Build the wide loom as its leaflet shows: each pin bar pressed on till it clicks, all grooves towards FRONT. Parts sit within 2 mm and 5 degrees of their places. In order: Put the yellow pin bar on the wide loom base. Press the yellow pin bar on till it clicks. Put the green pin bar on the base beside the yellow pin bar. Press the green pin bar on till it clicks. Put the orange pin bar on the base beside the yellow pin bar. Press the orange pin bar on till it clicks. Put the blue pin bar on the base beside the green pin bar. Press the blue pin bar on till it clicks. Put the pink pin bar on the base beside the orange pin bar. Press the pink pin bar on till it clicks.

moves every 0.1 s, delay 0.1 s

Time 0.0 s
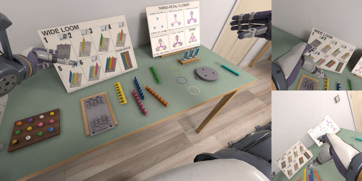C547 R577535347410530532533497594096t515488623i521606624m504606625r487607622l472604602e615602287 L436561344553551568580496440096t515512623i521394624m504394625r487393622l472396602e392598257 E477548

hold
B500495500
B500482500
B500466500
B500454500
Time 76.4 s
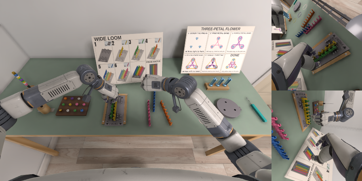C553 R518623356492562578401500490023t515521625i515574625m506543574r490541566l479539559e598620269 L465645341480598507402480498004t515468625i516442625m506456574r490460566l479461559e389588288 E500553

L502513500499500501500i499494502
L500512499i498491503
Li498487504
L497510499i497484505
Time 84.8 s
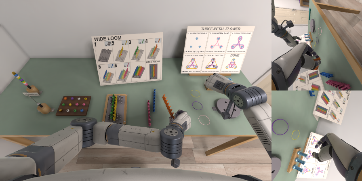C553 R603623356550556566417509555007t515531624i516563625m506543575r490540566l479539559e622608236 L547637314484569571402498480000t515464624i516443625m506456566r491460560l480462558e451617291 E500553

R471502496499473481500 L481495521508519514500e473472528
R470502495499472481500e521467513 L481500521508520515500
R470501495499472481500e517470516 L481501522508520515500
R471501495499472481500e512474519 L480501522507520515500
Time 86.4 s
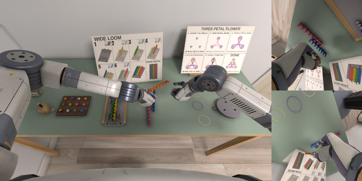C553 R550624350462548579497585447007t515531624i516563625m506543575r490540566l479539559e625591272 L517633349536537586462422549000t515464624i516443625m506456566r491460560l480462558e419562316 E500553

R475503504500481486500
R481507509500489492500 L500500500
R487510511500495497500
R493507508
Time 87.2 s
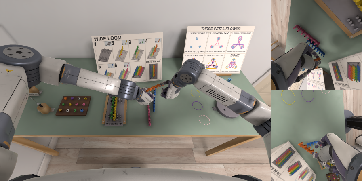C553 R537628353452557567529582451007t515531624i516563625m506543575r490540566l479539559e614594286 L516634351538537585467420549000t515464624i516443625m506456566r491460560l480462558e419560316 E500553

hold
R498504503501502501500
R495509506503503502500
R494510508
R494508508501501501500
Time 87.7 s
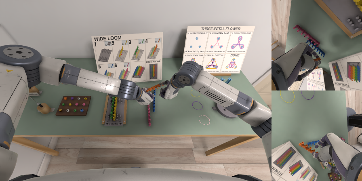C553 R536630355453555569526584452007t515531624i516563625m506543575r490540566l479539559e613595286 L516634351538537585467420550000t515464624i516443625m506456566r491460560l480462558e419560316 E500553

R496504506
hold
hold
hold
hold
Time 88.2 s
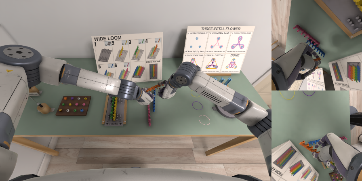C553 R535631357453554570526584452007t515531624i516563625m506543575r490540566l479539559e612596286 L516634351538537585467420549000t515464624i516443625m506456566r491460560l480462558e419560316 E500553

Rt500504501i500497501
hold
Rt500504500i500496500
Rt500506500i501494500
Rt500506500i501494500
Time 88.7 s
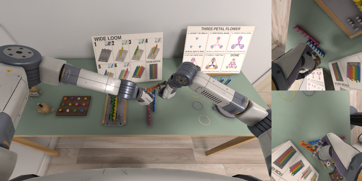C553 R535631357453554570526584452002t515535625i516560626m506543575r490540566l479539559e612596286 L516634351538537585467420550000t515464624i516443625m506456566r491460560l480462558e419560316 E500553

Ri501494500
Rt500502499i500497499
Rt500507497i501493497m500500498r500500499l500501499
Rt500510496i501490496m500500497r500500497l501500497
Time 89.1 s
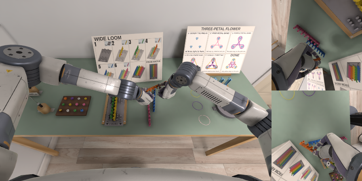C553 R535631357453554570526584452000t515537625i516556626m506543575r490540566l479539559e612596286 L516634351538537585467420550000t515464624i516443625m506456566r491460560l480462558e419560316 E500553

Rt501510497i501491497m500500497
Rm500500497r500500497l501501497
Rm500500497r500500497l501501497 Lt501493498i501508498l500501501
Rm500500497 Lt500498499i500503499
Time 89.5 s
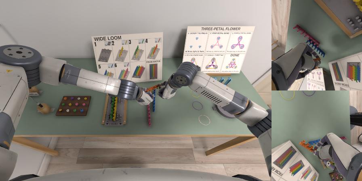C553 R535631357453554570526584452000t515539624i516556626m506543571r491540563l479539556e612596286 L516634351538537585467420549000t514464624i516443625m506456566r491460560l480462558e419560316 E500553

Ri502490497m500500497r500500497l500500498 Lt500501500i500499500l500499500
Lt500503500i500497500l500499499
Rm500500497r499500497l500500498 Lt501505500i500495500
Lt501510500i499490500m500500502r500500502l500499501
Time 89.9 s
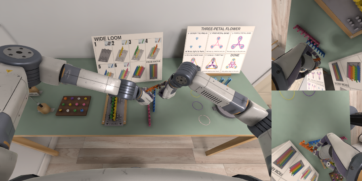C553 R535631357453554570526584452000t515539625i516556626m507544568r491540560l479540553e612596286 L516634351538537585467420549002t514465624i516441626m506456566r491460559l479462558e419560316 E500553

Rm500500497r500501498l500501498 Lt501507500i499493500m500499504
Lm500501507r499499504
Lr499499504l500499501
Rm500501498r499501499l500501500
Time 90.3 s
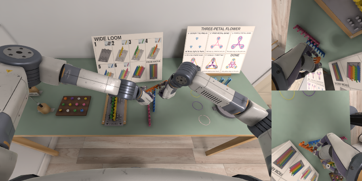C553 R535631357453554570526584452000t515539625i517555626m507544565r490541557l479541551e612596286 L516634351538537585467420550014t515473624i515433626m506456570r490460561l479462558e419560316 E500553

Lm500500502r500500502
Lr500500502
Rr500501499
hold
hold
Rl501500502
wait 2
Rl501500502
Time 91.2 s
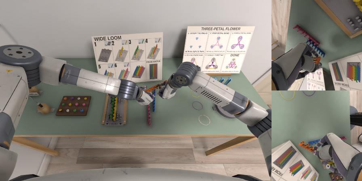C553 R535631357453554570526584452000t515539625i517555626m507545563r490543556l479542553e612596286 L516634351538537585467420549014t515474624i515433626m506457574r490459566l479461559e419560316 E500553

hold
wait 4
L495495489
L488491479499499499500
L478488476499495496500
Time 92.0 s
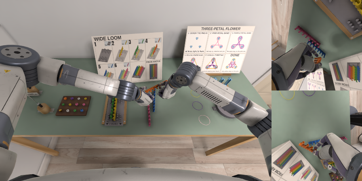C553 R535631357453554570526584452000t515539625i517555626m507545563r490543556l479542554e611596286 L514633347538537585467420550014t515474624i515433626m506457574r490459566l479461559e418560316 E500553

R498500499500501500500 L468489481498491493500
R493500497497506502500 L459492492496485489500
R486500495493512504500 L454494504495480485500
R479501493490518507500 L450497509495478483500
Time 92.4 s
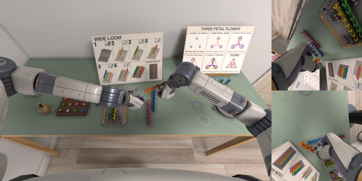C553 R533631356456555571521583449000t515539625i517555626m507545563r490543556l479542554e611597287 L500628342528536589449427546014t515474624i515433626m506457574r490459566l479461559e403563309 E500553

R474501492487522509500e472516510 L450497510496478483500
R470501490485525510500 L451496509496478484500
R468501490485527510500 L451496509495478484500
R468502490485527510500 L450496510495477483500
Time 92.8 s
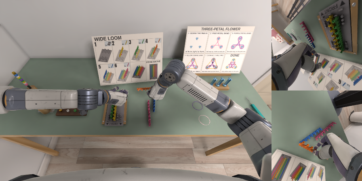C553 R523632352472564571491572431000t515539625i517555626m507545563r490543556l479542554e600603291 L478627346508538592421446529014t515474624i515433626m506457574r490459566l479461559e384570291 E500553

R468501490484528510500 L450496511495477483500
R468501490484528510500 L451496510495478483500
R468501491484528511500 L451495511495478484500
R469502491485527511500 L451495511495478484500
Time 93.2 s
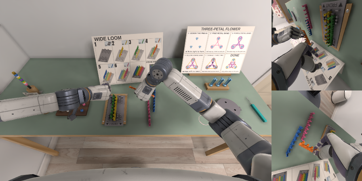C553 R510633347489577563453551428000t515539625i517555626m507545563r490543556l479542554e587609293 L456626349488546588405469503014t515474624i515433626m506457574r490459566l479461559e372571273 E500553

R469501491484528511500e469516494 L450495511496478484500
R470501491485528510500e472514494 L453496510496479484500
R470501491485528510500e483506499 L456496509496480485500
R470501492485527511500e493499503 L465496508496484488500
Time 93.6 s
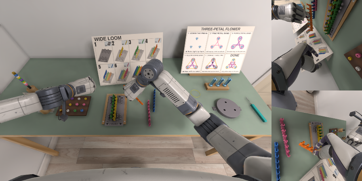C553 R497634343499589545421527446000t515539625i517555626m507545563r490543556l479542554e574615292 L435624353474556579404492474014t515474624i515433626m506457574r490459566l479461559e366568261 E500553

R470501492484527511500e496498503 L474497506497488492500
R471502491484528511500e493502499 L486498504499493496500
R471503492485527511500e493505496
R474504493486525510500e494505495
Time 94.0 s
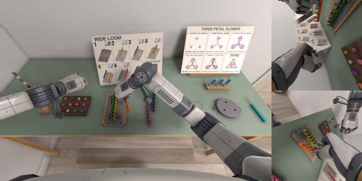C553 R485635338499597524402504478000t515539625i517555626m507545563r490543556l479542554e571615292 L426623355469562572408500460014t515474624i515433626m506457574r490459566l479461559e364566256 E500553

R479506493488521508500e492508492
R486510495492514505500
R492513498497507503500
R497510499499503502500
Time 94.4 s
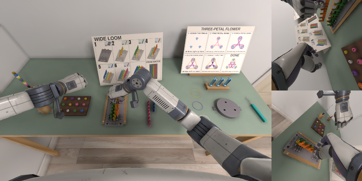C553 R477639335494599510400494504000t515539625i517555626m507545563r490543556l479542554e567618290 L426623355469561572408500460014t515474624i515433626m506457574r490459566l479461559e364566256 E500553

hold
R501501500500500500500
R500500500
R500501500
R500508500503500500500
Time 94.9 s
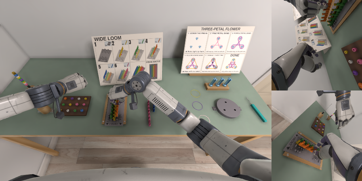C553 R476641335493599510400492506000t515539625i517555626m507545563r490543556l479542554e567619288 L426623355469561572408500460014t515474624i515433626m506457574r490459566l479461559e364566256 E500553

R500515500505500500500
R500516499504500500500
R500512500502500500500
R500510500
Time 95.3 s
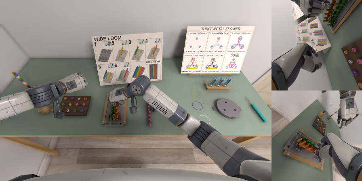C553 R476645335493599514400492505000t515539625i517555626m507545563r490543556l479542554e568621285 L426623355469561572408500460014t515474624i515433626m506457574r490459566l479461559e364566256 E500553

R500507500
hold
hold
hold
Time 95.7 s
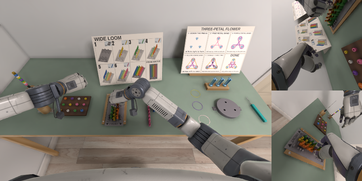C553 R476648335493599515400492505000t515539625i517555626m507545563r490543556l479542554e568622284 L426623355469561572408500460014t515474624i515433626m506457574r490459566l479461559e364566256 E500553

hold
hold
hold
R500499501
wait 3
Rt501505499i501495499
Rt500501500i500500501
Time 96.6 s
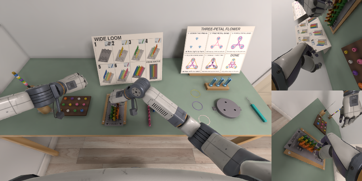C553 R476648336493599515400492505000t515538625i517555626m507545563r490543556l479542554e568621285 L426623355469561572408500460014t515474624i515433626m506457574r490459566l479461559e364566256 E500553

Rt500498500i500502500
Rt500496499i499504499
Rt500495499i499506498m500499503r500499502l500499501
Rt500495500m500500504r500499504l500498503
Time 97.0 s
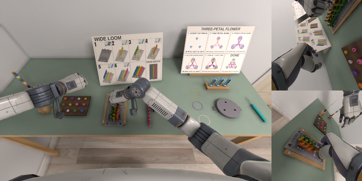C553 R476648336493599515400492505000t515536625i517557626m507545563r490543556l479542554e568621285 L426623355469561572408500460014t515474624i515433626m506457574r490459566l479461559e364566256 E500553

R500500500t500498500i498506500m500498506l500498504
Rm500500506r500499506
Rr500499505l500499502
Rm500501504r500499505l500500502
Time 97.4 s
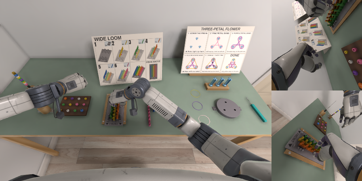C553 R476648335493599515400492505004t515532624i516560624m507543569r490541561l479539558e568621285 L426623355469561572408500460014t515474624i515433626m506457574r490459566l479461559e364566256 E500553

Ri499504501r500500502
Rr500500502
Rm499500502r500500501
R500496501i499504502
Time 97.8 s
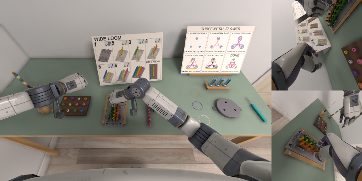C553 R476648335493599515400492505005t515532624i516561625m507544572r490540565l478539560e568621285 L426623355469561572408500460014t515474624i515433626m506457574r490459566l479461559e364566256 E500553

R500491501
R500488503500499497500
R501491506498498492500i500498500
R502495508496498488500i500497499
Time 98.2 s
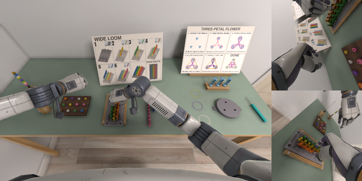C553 R476645336494599515400494505007t515532624i515565627m506544574r490540566l478539560e568620286 L426623355469561572408500460014t515474624i515433626m506457574r490459566l479461559e364566256 E500553

R503497509495497486500i500497499
R503498509495497485500i500498499
R502498508496497487500
R502499505498498491500
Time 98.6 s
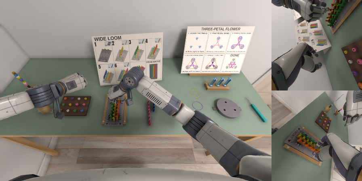C553 R478644339513599509401513501005t515532624i515561626m506544574r490540566l478539560e562614295 L426623355469561572408500460014t515474624i515433626m506457574r490459566l479461559e364566256 E500553

R501500502499499496500
hold
hold
hold
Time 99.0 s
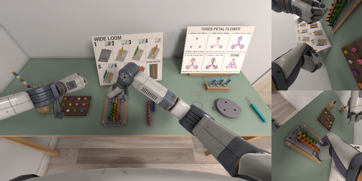C553 R479643340521598507402521498005t515532624i515561625m506544574r490540566l478539560e559611298 L426623355469561572408500460014t515474624i515433626m506457574r490459566l479461559e364566256 E500553

R499504499
R498508498
R497510499
R496509500
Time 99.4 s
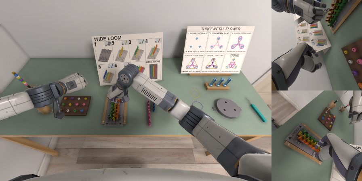C553 R478645340521598507402521499005t515532624i516560625m506544574r490540566l478539560e559611298 L426623355469561572408500460014t515474624i515433626m506457574r490459566l479461559e364566256 E500553

R497510500
R498512499i499505502
R499511499i499508503
Ri498512504
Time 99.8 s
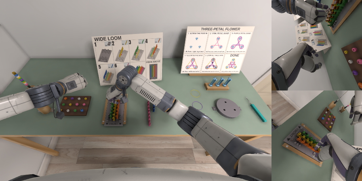C553 R476647341520598508402520499000t515532624i517552622m506544574r490540566l478539560e557612298 L426623355469561573408500460014t515474624i515433626m506457574r490459566l479461559e364566256 E500553

Ri498515504
Ri497517505
R503507500i497519505 L502501501499501500500t500496500i500505500
R506499500i497521505 L514502501496502499500i500505499
